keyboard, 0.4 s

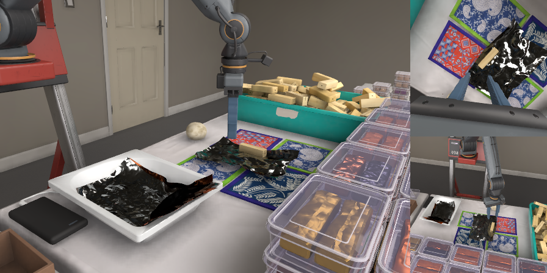R 88 290 855, 4 100 3, -10 4 -99, 51. Camera 352, 1 34 94, 100 -4 0

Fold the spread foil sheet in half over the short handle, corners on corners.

> d19 r8 s18 i1 e15 l1 x12
